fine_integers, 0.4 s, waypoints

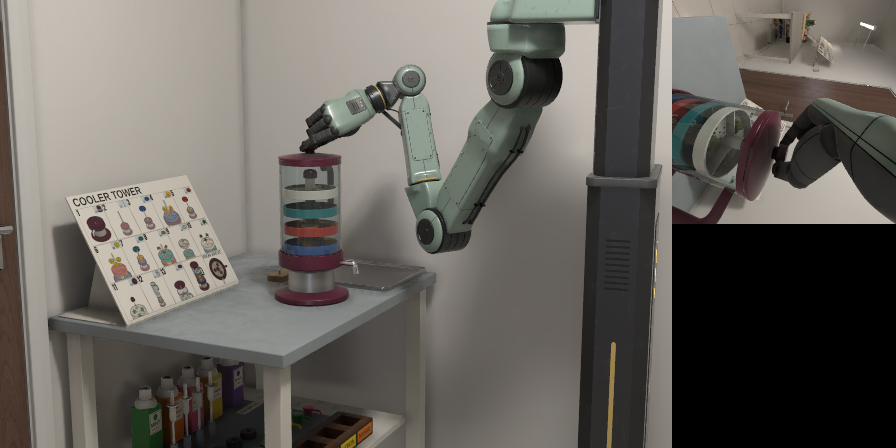R 574 -128 355, 83 -14 -54, 18 98 2, 13, tips 17 33 148, 20 77 150, 8 54 75, -14 52 67. Camera -238 1842 548, 35 -92 -17, -93 -36 -1
57359,-12821,35457,2038,21334,-877,1347,1678,3290,14797,2044,7731,14977,813,5363,7523,-1418,5207,6717

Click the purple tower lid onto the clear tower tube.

57748,-12797,35429,1958,21564,-944,1485,1751,3230,14801,2046,7845,14981,809,5372,7524,-1415,5209,6793
